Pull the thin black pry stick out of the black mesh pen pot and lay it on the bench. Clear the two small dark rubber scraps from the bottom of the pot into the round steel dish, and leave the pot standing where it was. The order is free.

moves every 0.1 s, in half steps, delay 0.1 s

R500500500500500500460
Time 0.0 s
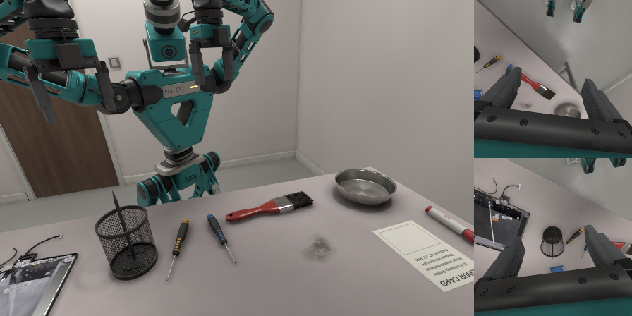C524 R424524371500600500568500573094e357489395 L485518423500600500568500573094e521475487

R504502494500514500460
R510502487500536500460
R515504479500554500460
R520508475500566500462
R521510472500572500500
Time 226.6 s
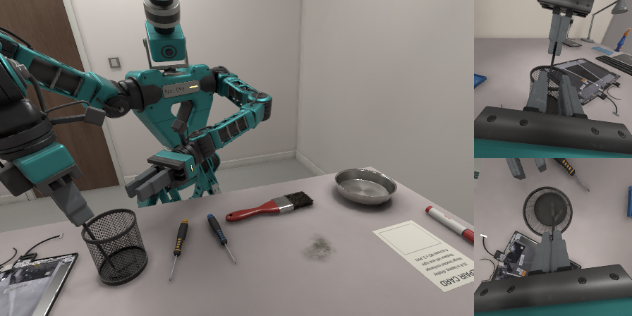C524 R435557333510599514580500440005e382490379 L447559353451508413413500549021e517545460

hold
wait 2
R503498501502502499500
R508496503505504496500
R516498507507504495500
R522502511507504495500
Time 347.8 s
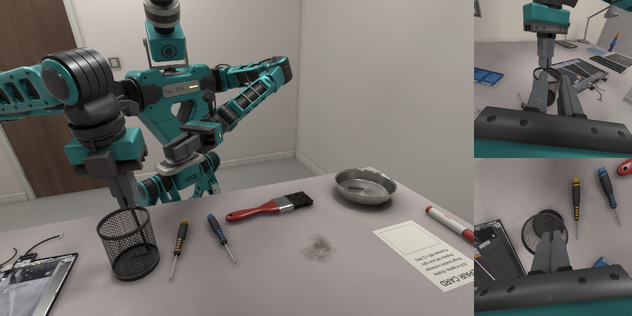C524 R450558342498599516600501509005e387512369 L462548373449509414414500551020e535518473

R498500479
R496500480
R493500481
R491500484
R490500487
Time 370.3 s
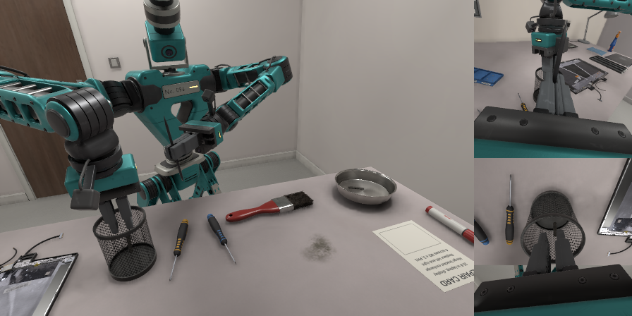C524 R443573344492598516410500457014e383512370 L462548373449509414414500551005e535518473

R499512503
hold
hold
hold
R500506500
R498514501
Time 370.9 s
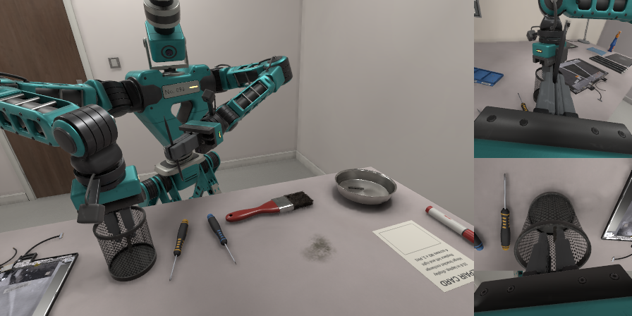C524 R443577344493599516410500456014e382513370 L462548373449509414414500551005e535518473

R497520503
R498524505
R498524505e495518498
R499520503e497520497
R498514501
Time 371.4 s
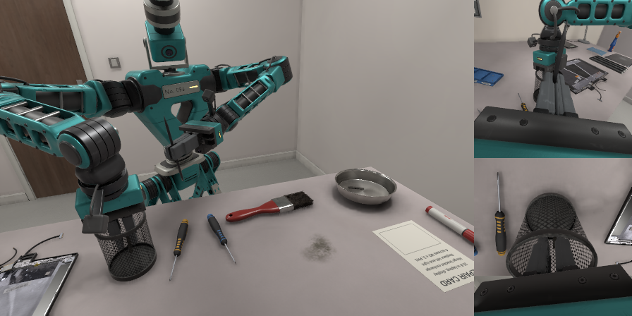C524 R442582345493598516410500456014e381516370 L462548373449509414414500551005e535518473

R498508501
R499508503
hold
R500504500
hold
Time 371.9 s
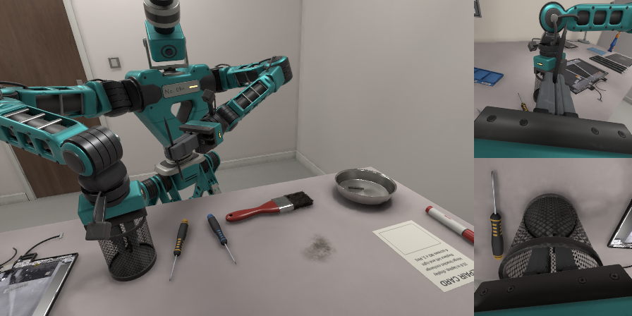C524 R442584346493598516410500456014e381517370 L462548373449509414414500551005e535518473

hold
hold
R499500503
R498502505
R498504505
R497502503
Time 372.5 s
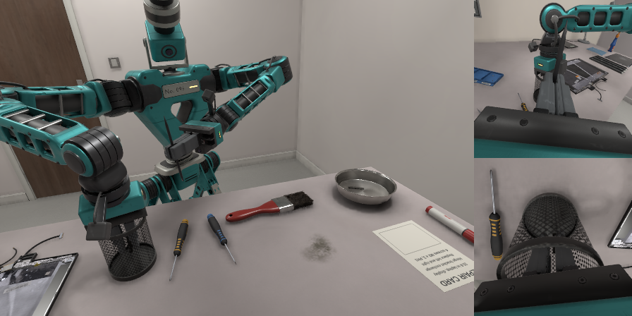C524 R441585346493599516410500456014e381517370 L462548373449509414414500551005e535518473

R497502503
hold
R499500503
R499500503501500502497
R500500500
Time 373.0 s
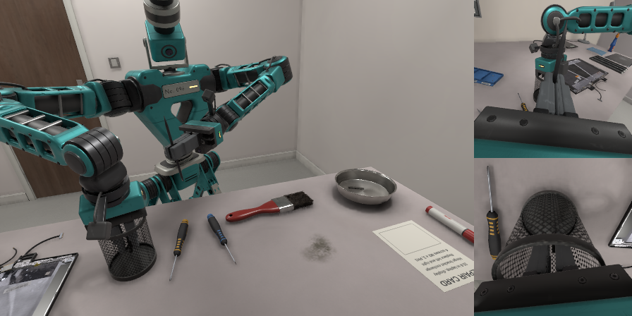C524 R441585347493598516410500456014e380517370 L462548373449509414414500551005e535518473

R502500499500500500500
R500500500500500500497
hold
hold
hold
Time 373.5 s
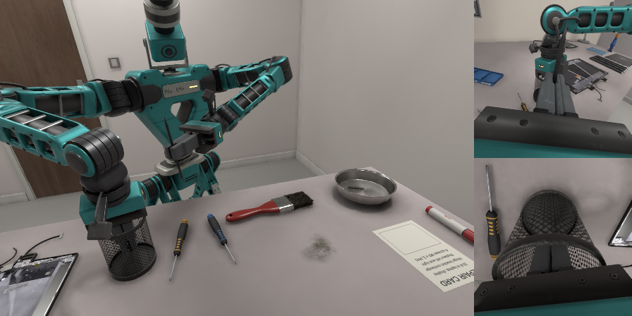C524 R441585347492598516410500456007e380517370 L462548373449509414414500551005e535518473

hold
R502498499 L516502508503502492500
R501496497 L535506516508504484500
R503490497 L548510517512506476500
R503486497 L553512513514508471500
R502480495 L557516507516508470500
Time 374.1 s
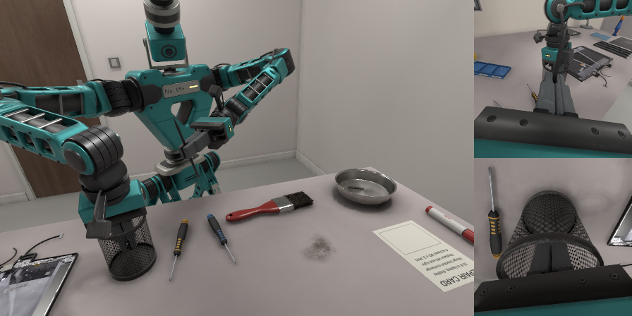C524 R441583346492598516410500456007e381517370 L472550376448524418417510555005e538510479

R502474495 L557518503518506469500
R504470494 L554518500517506467500
R503464492 L554518495515508468500
R502458495 L553522492515508468500
R502452495 L552522490515508468500
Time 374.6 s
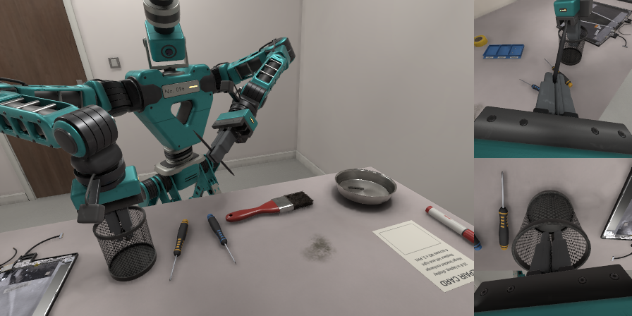C524 R442573345492598516410500456007e381514370 L489556376455554429428526565005e538504481

R501448493 L549522489517506467500
R504448494 L551522488518506469500
R504450494e508478503 L552524485516508470500
R503452497 L552526485515508468500
R501456497 L550528484515506468500
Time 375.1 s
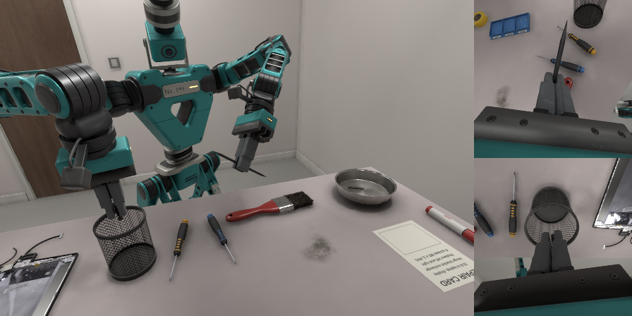C524 R443560343492598516410500456007e383510371 L502562372469574440441534573005e532503475

R501464497 L550528484515506468500
R502472499 L550532484515508468500
R500478500 L547532483515508468500
R500486500 L546534481515506468500
R500492500 L546538481515506468500
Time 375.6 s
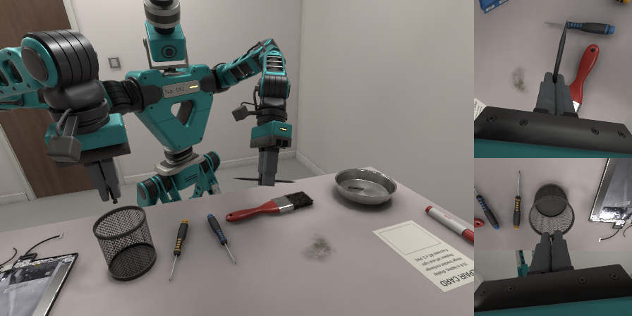C524 R443552343492598516410500456007e384507371 L515570368490588454458538582005e523507465

L545544482515508468500
L540546482516508470500e451562459
L533548485512504476500e461570466
L526552490507502484500
L517544493503502492500
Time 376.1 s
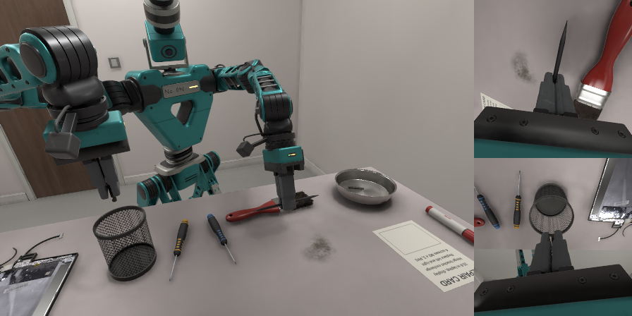C524 R443552343492598516410500456007e385507371 L525584364509593465472536589005e511523455

L507532495
L501518497
hold
L500500500
hold
L500500500
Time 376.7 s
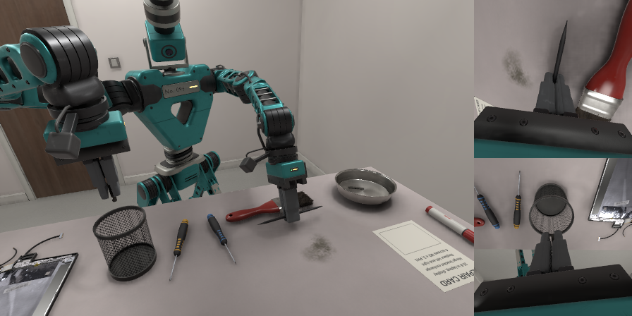C524 R443552343492598516410500456007e384507371 L526588363510593466473536589005e509527454

L500506500
L500512500
L500514500
L500508500500500500510
L500504500500500500509
hold
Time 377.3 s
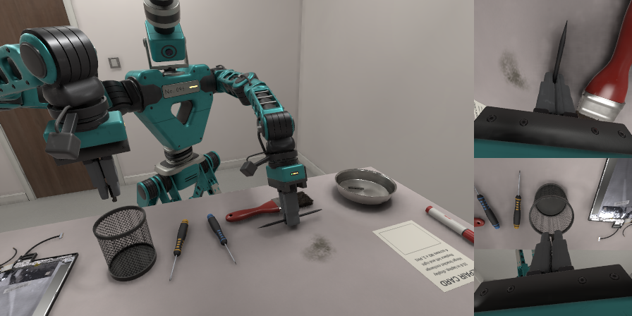C524 R443552343492598516410500456007e384507371 L526591363510593466473536589005e508529454

hold
hold
hold
hold
hold
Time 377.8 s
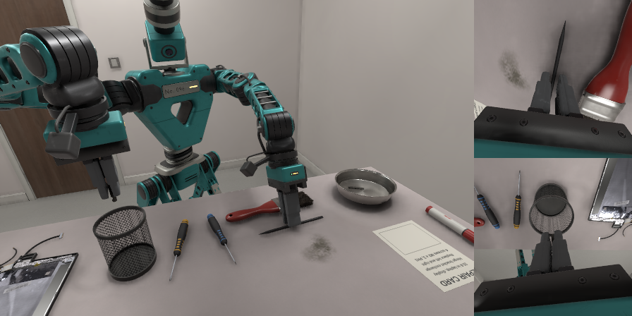C524 R443552343492598516410500456007e384507371 L526591363510593466473536589014e508529454

hold
L499486507
L498470516
L501446530
L502434547500498500540
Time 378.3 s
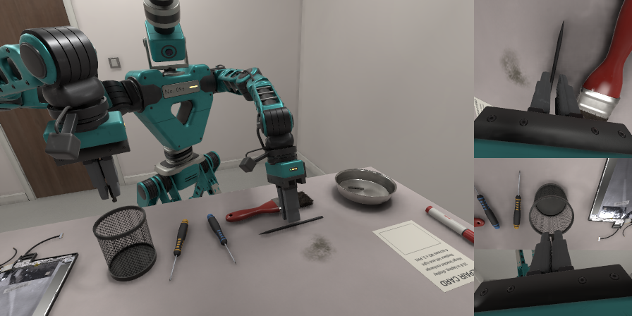C524 R443552343492598516410500456007e385507371 L526586366510593466473536589014e516520458

L509428565500490500540
R503500501499500498500 L514434578500484500540
R526500511497498497500 L520442587500482500540e542412572
R552500522493494494500 L527450593501480502540e533420575
R578500533492490490500 L531458598501478502540e530432579
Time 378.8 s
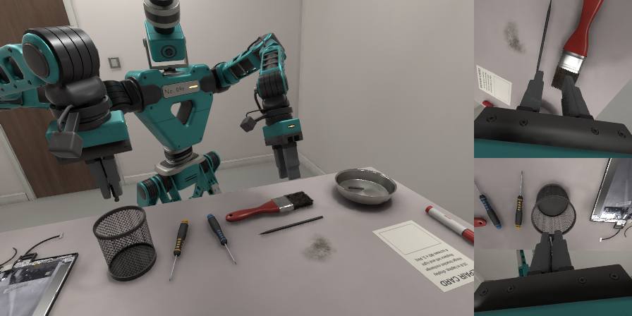C524 R447552345493599514411500455007e387506371 L529568386515593467463537585040e529495477

R595502537491488489500 L533464599503478501540e527442582
R603504541488488486500 L536470600502478499540
R603506541487486484500 L538476599500478500500
R601506541486484482500e550486501 L540480598501480502500e532484591
R604506538485484480500e551486503 L540484600503480501500e543506595
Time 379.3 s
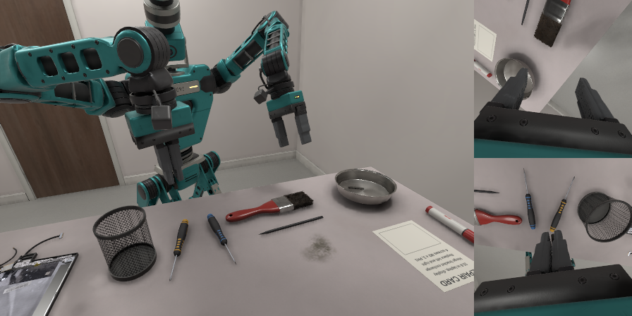C524 R474553355505600503417506444007e401503370 L539560413521593470446537576085e537483501

R604508540483482479500 L543486601502482499500e538512599
R604510540483482479500 L542488599500482500500e532518599
R604510538482482477500 L544490599500484500500e528526601
R606510537482480477500 L547492600502484499500e524536602
R606514539480478478500 L547494600502486499500e515544602
